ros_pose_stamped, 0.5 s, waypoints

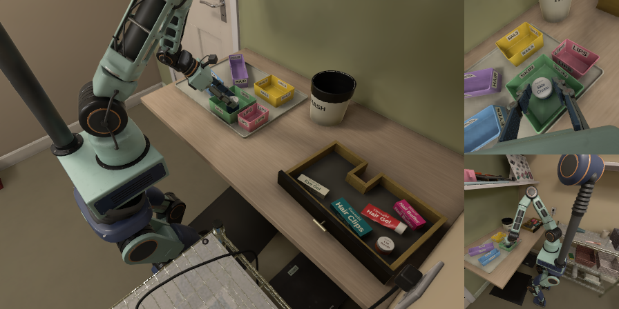R 467 56 59, 55 -34 -76, -52 -86 1, 54. Base. Camera -81 -650 712, 41 54 -73, 75 -65 -7
pose: {position: {x: 0.4675, y: 0.0562, z: 0.0595}, orientation: {x: 0.905, y: -0.251, z: 0.330, w: 0.094}}
gripper: {position: 0.0535}
base: {forward: 0.0000, left: 0.0000, turn_left: 0.000}

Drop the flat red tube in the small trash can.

pose: {position: {x: 0.4669, y: 0.0485, z: 0.1025}, orientation: {x: 0.904, y: -0.254, z: 0.329, w: 0.095}}
base: {forward: 0.0000, left: -0.0001, turn_left: 0.000}
